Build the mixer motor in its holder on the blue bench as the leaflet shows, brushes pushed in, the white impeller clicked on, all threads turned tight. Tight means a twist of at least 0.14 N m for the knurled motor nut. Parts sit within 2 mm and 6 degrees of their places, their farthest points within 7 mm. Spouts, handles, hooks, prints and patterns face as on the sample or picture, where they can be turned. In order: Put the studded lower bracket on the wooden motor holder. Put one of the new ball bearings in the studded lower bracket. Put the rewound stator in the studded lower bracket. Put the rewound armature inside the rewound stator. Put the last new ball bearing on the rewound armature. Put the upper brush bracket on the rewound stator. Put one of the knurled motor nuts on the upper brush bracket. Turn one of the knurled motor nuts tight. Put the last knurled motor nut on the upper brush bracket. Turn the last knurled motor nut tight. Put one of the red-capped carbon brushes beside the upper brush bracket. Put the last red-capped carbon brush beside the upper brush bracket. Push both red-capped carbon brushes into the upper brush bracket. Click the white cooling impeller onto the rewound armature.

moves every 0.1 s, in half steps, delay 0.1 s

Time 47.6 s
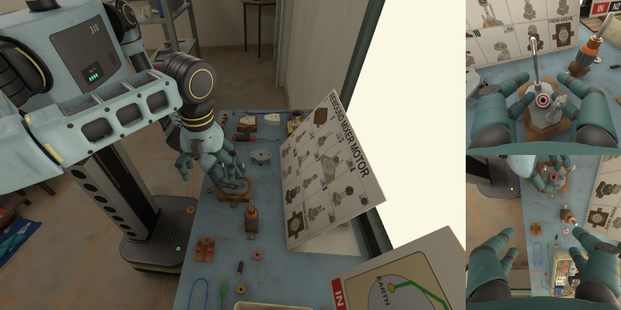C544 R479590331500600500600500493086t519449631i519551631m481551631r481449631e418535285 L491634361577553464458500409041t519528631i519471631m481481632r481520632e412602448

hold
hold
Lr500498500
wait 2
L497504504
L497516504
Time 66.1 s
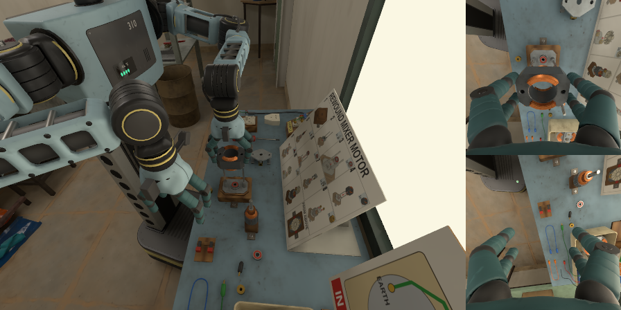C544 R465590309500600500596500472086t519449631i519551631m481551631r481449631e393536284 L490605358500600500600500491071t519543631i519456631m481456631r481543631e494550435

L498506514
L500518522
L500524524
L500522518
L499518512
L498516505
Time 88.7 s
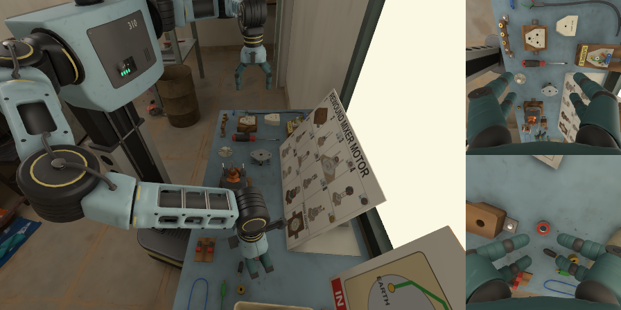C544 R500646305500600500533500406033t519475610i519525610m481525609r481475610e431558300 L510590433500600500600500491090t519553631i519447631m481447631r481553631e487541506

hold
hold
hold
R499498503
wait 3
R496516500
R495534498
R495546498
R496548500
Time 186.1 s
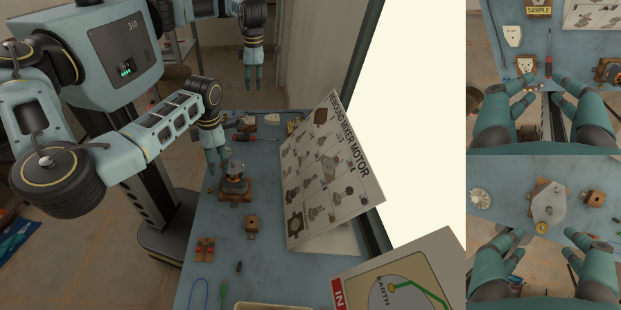C544 R478612360500600500534500406055t519466631i519537631m481538631r481463631e432556299 L511590433500600500490500400025t519521631i519479631m481479631r481521631e487540506

R505508487500410500500t500512500i500488500m500488500r500512500
R503514492500440500500t500505500i500488500m500488500r500512500
R500514496t500505500i500495500m500495500r500505500
Rt500503500i500494500m500495500r500506500
Rt500504499i500495499m500495499r500505499
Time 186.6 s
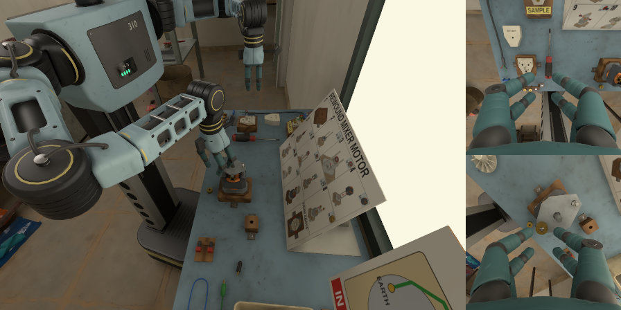C544 R479614358500600500573500431028t519478631i519523631m481523631r481477631e431555298 L511590433500600500490500400025t519521631i519479631m481479631r481521631e487540506

Rt500511496i500483494m500483494r500517494
Rt500503499i500495499m500495499r500505499
Rt500498501i500502501m500501501r500498501
R498500501
R498502501
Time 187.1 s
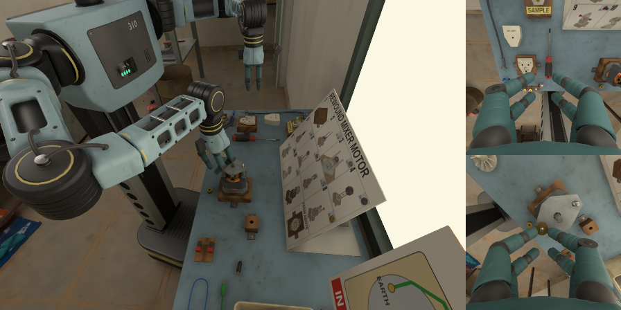C544 R479614358500600500573500432017t519483630i519516630m481516630r481484630e431555298 L511590433500600500490500400025t519521631i519479631m481479631r481521631e487540506

R498508501
R497512499
R497516499
R497514499
hold
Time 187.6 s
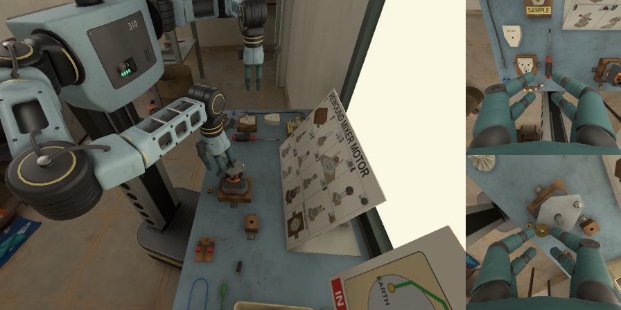C544 R479617358500600500573500432022t519481631i519519631m481519631r481481631e431556299 L511590433500600500490500400025t519521631i519479631m481479631r481521631e487540506

hold
hold
Rt500505500i500496500m500495500r500505500
hold
Rt499500500m500495500r500505500
Rt500499500i500501500m500495500r500505500
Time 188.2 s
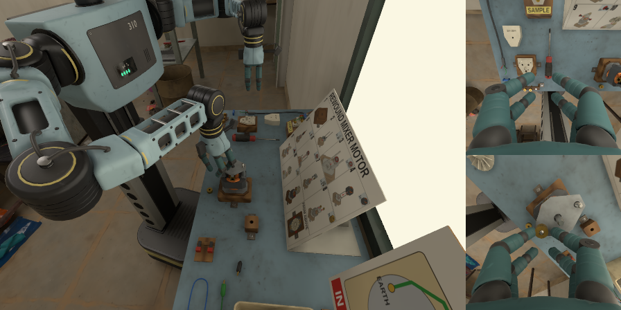C544 R479617358501600500573499432020t519482632i519519631m481515631r481484631e431556299 L510590433500600500490500400025t519521631i519479631m481479631r481521631e487540506

Rm500495500r500505500
Rm500495500r500505500
Rm500495500r500505500
Rm500495500r500505500
Rm500495500r500505500
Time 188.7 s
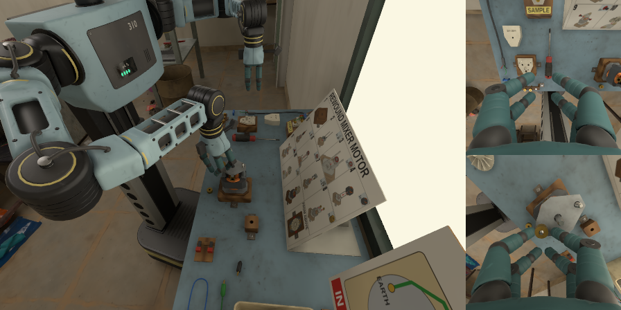C544 R479617358501600500573499432022t519481632i519519630m481509631r481491631e431556299 L510590433500600500490500400025t519521631i519479631m481479631r481521631e487540506

Rt500504499i500498500m500497499r500503499
Rt500507498i500493498m500493496r500507496
Rt500508498i500491498m500492496r500508496
Rt500508498i500490498m500491496r500509496
Rt500508498i500492498m500490496r500510496
R499502498t500509497i500491497m500489495r500511495
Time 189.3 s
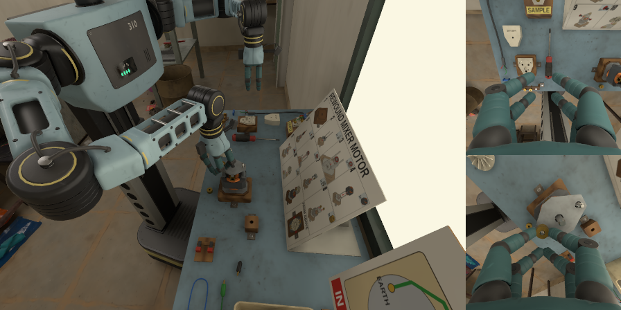C544 R479617358500600500573500432013t519484631i519514629m481505630r481494630e431556299 L510590434500600500490500400025t519521631i519479631m481479631r481521631e487540506

Rt500510496i500490496m500487494r500513494
Ri500489496m500486493r500514493
Rt500511495i500488495m500485492r500515492
Rt500512496i500487495m500484492r500516492
Rt500512495i500486494m500483491r500517491
Rt500513495i500485494m500482490r500518490
R497502499500506500500t500514494i500483493m500481489r500520489
R496502502500518500500t500515494i500482492m500480488r500521488
R495502503500532500500i500481491m500479487r500522487
R495502504500540500500t500516493i500480490m500478486r500523486
R495500504500544500500t500517493i500479490m500477486
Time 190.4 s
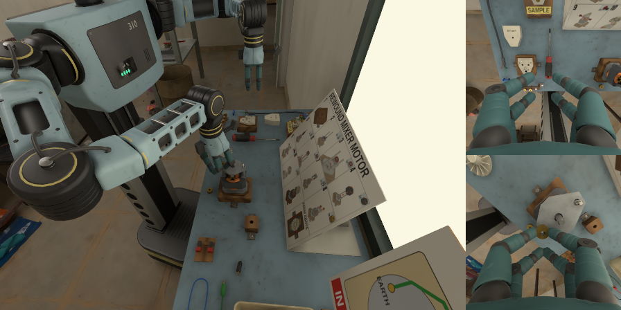C544 R479617359500600500566500425013t518484630i519513629m481505630r481495630e431556299 L510590434500600500490500400025t519521631i519479631m481479631r481521631e487540506

R495500504500544500500t500518492i500478489m500476484r500525484
R495500504500546500500i500477489m500475484r500526484
R495500504501546502500t501519492i500476488m500474483r500527483
R495500504500540500500t501520491i500475487m500473482r500528482
R497500504500526500500t501521490i500474486m500472481r500528481
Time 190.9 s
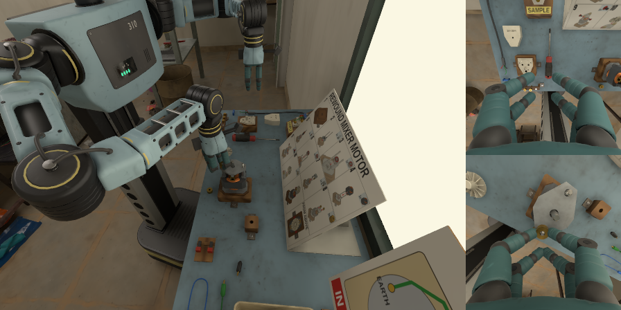C544 R478617360500600500541500409012t518485630i519513629m481505630r481495630e431558299 L510590434500600500490500400025t519521631i519479631m481479631r481521631e487540506

R498500501500514500500i500473485m500471480r500529480
Rt501522489i500472484m500470479r500530479
Ri500471483m500469478r500531478
Rt501523488i499470482m500468476r500532476
Rt501524488i499469481r500533475
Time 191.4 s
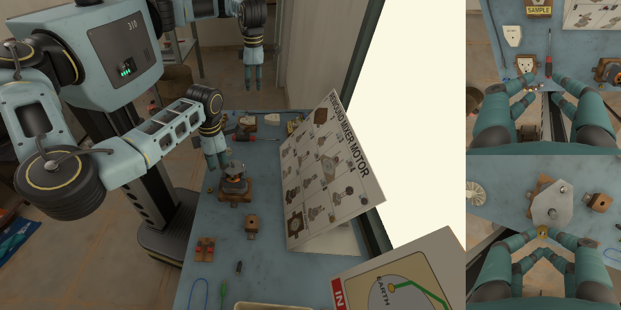C544 R478617360500600500533500406012t518485630i519513629m481505630r481495630e431558300 L510590434500600500490500400025t519521631i519479631m481479631r481521631e487540506

R500500500500506500500t501525487i499468480m500467474r500534474
R498500501500518500500i499467479m500466473r500534473
R499500503500530500500t501526486i499466478m500465472r500535472
R500500504500536500500i499465477m500464471r500536471
R500500504500534500500t501527485i499465476m500464470r500537470
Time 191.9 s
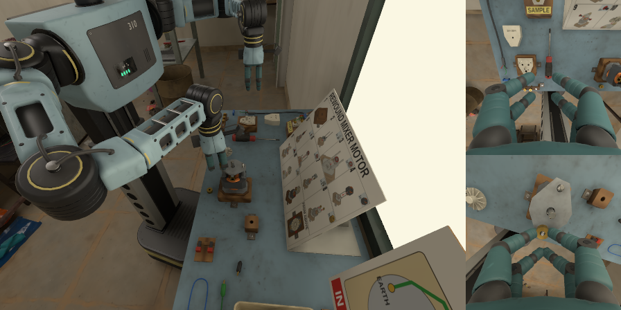C544 R478617361500600500524500403012t518485630i519513629m481504630r481495630e431559300 L510590434500600500490500400025t519521631i519479631m481479631r481521631e487540506

R499500503500524500500i499464475m500463469r500537469
Rt501528484i499463474m500462468r500538468
hold
hold
hold
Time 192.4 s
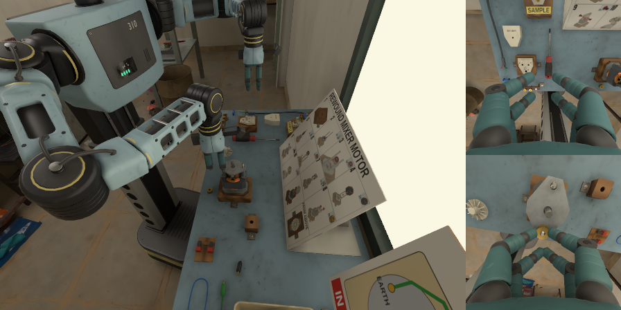C544 R477617361500600500512500401012t518485630i519513629m481504630r481495630e431559300 L510590433500600500490500400025t519521631i519479631m481479631r481521631e487540506

R500500500500512500500e504492500
R501500502500520500500
hold
R500500500500512500500i499463473r500538467
Ri499463473
Ri499463473
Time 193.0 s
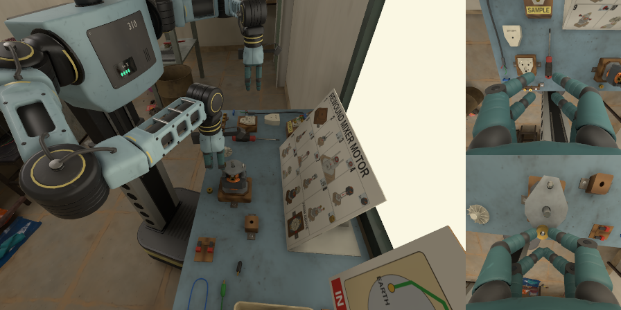C544 R477617362500600500504500400012t518485630i519513629m481504630r481495630e432559301 L510590433500600500490500400025t519521631i519479631m481479631r481521631e487540506

Ri499463473
Ri499463473
R497500499500500500500i498463473
Ri498463473
Ri498463473
Ri498463473
R497500499500500500500i498463473
Ri498463473
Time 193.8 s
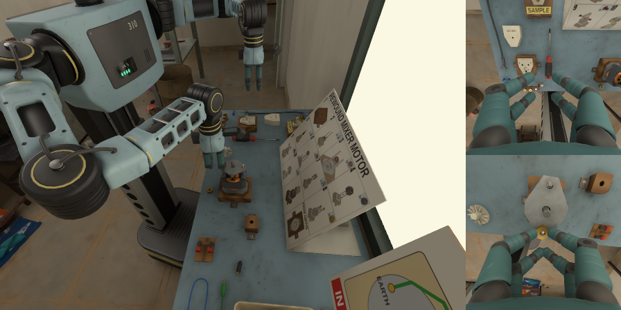C544 R477617362500600500505500400012t518485630i519513629m481504630r481495630e432559300 L510590433500600500490500400025t519521631i519479631m481479631r481521631e487540506

Rm500463467r500537467
Rm500464467
Rt501527485i500464475m500466469r500534469
Rt501514494i500481490m500483488r500517488
Rt500499500i500501500m500504500r500496500
Rt500498500i500502500m500507501r500493501
Rt500496500i500504500m500509501r500492501
Rt500495500i500506501m500515501r500486501
Rt501494501i500509502
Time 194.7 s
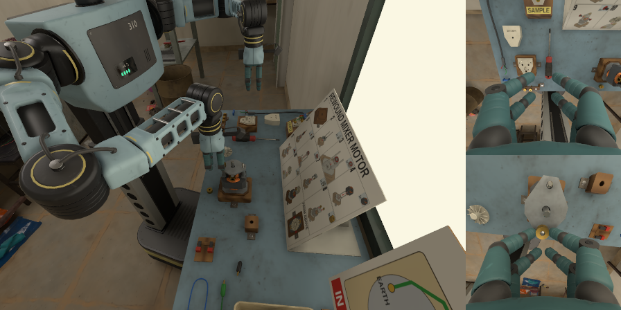C544 R477617361499600500504500400019t518481630i519516629m481513630r481487630e432559300 L511590433500600500490500400025t519521631i519479631m481479631r481521631e487540506

Rt501497501i500510502
Rt501501500i500510502m500503500
R499490498500502500500i500508502
R502474499t500502500i500498501
R502460499i500495500r500501500
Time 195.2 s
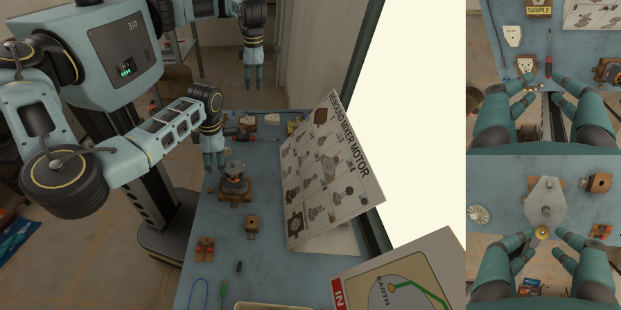C544 R477616361499600500504500400031t519479631i519526631m481521631r481478631e432559300 L511590433500600500490500400025t519521631i519479631m481479631r481521631e487540506

R500454500502502499500
R498462501i500496499
Ri500498500m500499500r500501500
R497488499
hold
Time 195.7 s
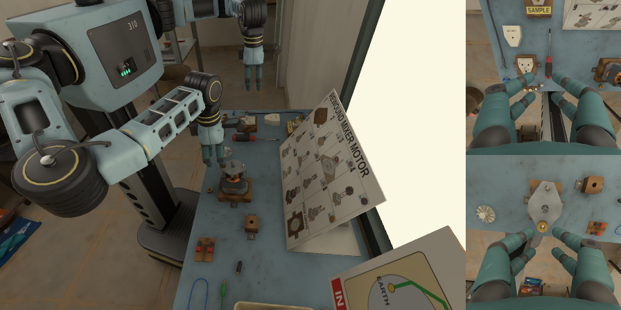C544 R478610361500600500503500400025t519480631i519521631m481521631r481479631e432556300 L510590433500600500490500400025t519521631i519479631m481479631r481521631e486540506

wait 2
Lt500501500i500499500m500499500
Lt500508502i500492502m500492502r500508502
Lt500523504i500477504m500477504r500523504
Lt500536502i500463502m500463502r500537502
Lt500536498i500462498m500462498r500538498
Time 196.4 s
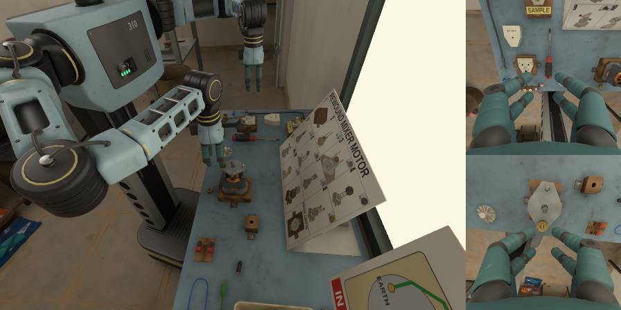C544 R478609361500600500503500400024t519480631i519520631m481521631r481480631e432556300 L511590433500600500490500400040t519529633i519473633m481472633r481528633e487540506

Lt500525496
hold
Li500494498m500494498
hold
R498498496
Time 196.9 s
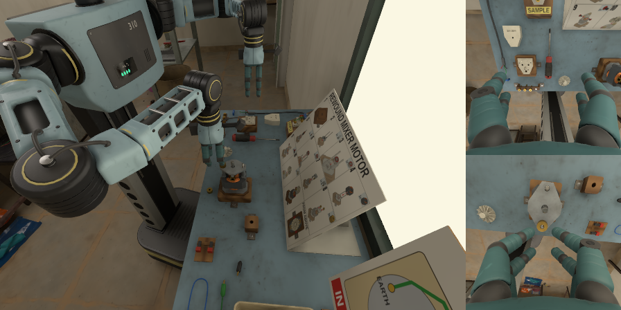C544 R478609361500600500503500400024t519480631i519520631m481521631r481480631e432556300 L511590433500600500490500400112t519566631i519435631m481435631r481565631e487540506

R492492479 Li500499500r500501500
R488482455
R479470424
R473460397
R469454378497500499500
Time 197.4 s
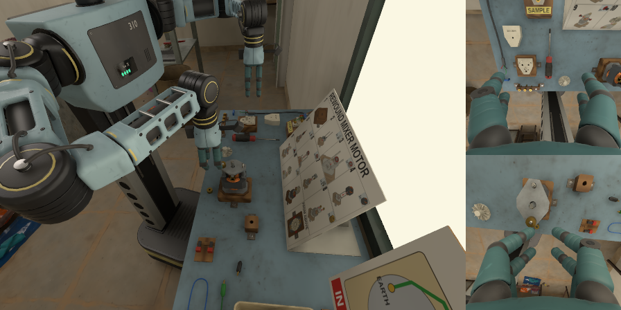C544 R476606354500600501503501400024t519480631i519520631m481521631r481480631e428554296 L511591434500600500490500400112t519566631i519434631m481435631r481566631e486540506

R466452368
R465450366
R464450364
R466450368
R467452374
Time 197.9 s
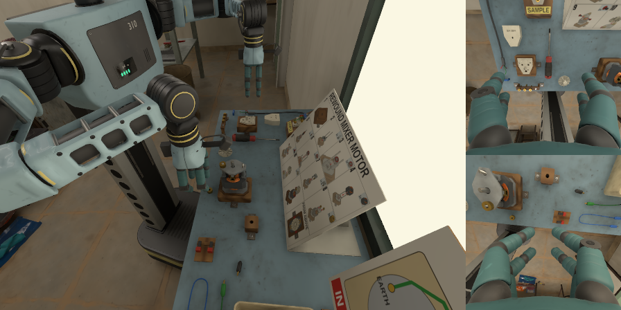C544 R469596325501600500503500400024t519480631i519520631m481521631r481480631e404545285 L510590433500600500490500400112t519566631i519434631m481435631r481566631e486540506

R472458394
R477468420
R486480451
hold
hold
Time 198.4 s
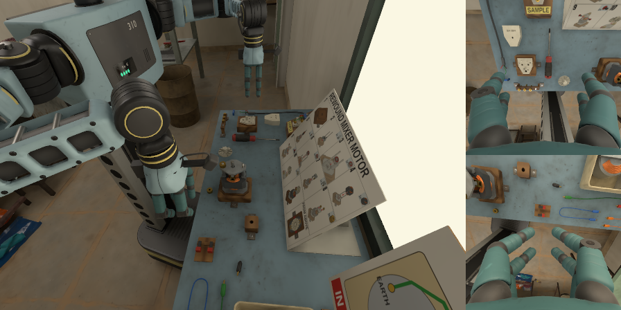C544 R465590310500600500503500400024t519480631i519520631m481521631r481480631e393541284 L510590433500600500490500400112t519566631i519434631m481435631r481566631e487540506

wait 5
R499500503
hold
hold
hold
hold
L492502497497498504500
L481508487491494509500
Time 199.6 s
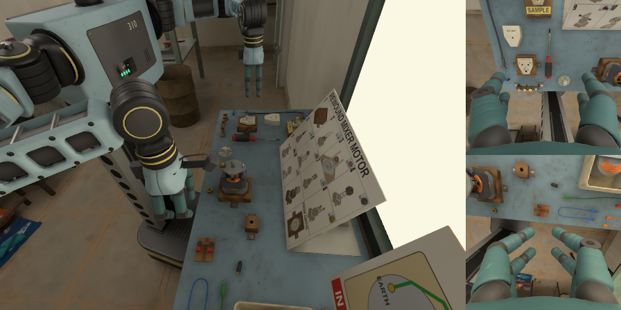C544 R466590310500600499503499400024t519480631i519520631m481521631r481480631e394541284 L510590433500600500490500400112t519566631i519434631m481435631r481566631e487540506

L465518472483486515500
L445526453473476526500
L423528435463464538500e491516509
L403524418456452552500e488520512
L387514403450438568500e486520513
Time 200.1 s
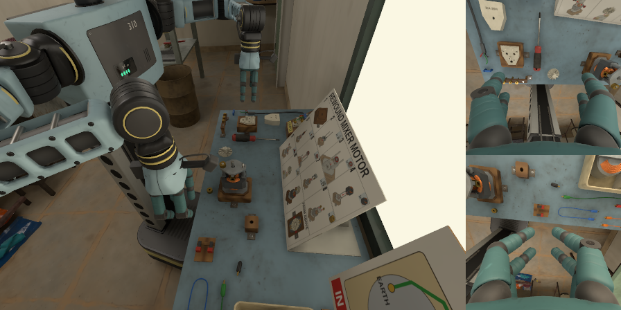C544 R466590310500600499503499400024t519480631i519520631m481521631r481480631e394541284 L503594427488598487502487401112t519566631i519434631m481435631r481566631e486542507

L379498394447422585500
L383476385449406602500
L403450380453390620500
L436426380459378637500
L487408384464368652500e479524517
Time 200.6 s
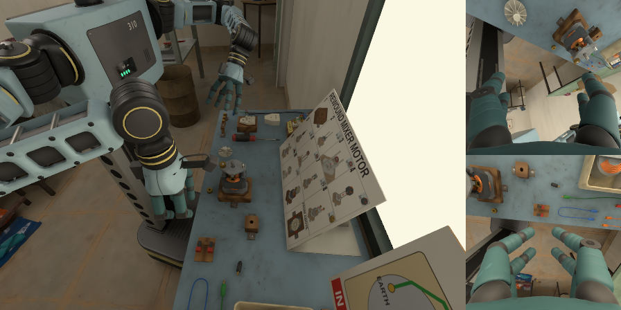C544 R466590310500600499503499400024t519480631i519520631m481521631r481480631e394541284 L480593404459570442563476426112t519566631i519434631m481434631r481566631e482547510

L548402395468362666500e486522509
L606406410470358674500
L657422430470358680500
L687450456473360681500
L695484481475362680500
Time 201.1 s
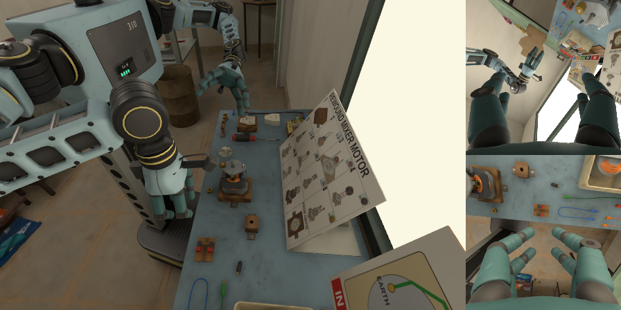C544 R466590310500600499503499400024t519480631i519520631m481521631r481480631e394541284 L490573382490516402579561502112t519566631i519434631m481434631r481566631e481551510

L675524505480366678500
L636564526487370672500
L582596543497378665500
L528612555509386655500
L475614563522396644500
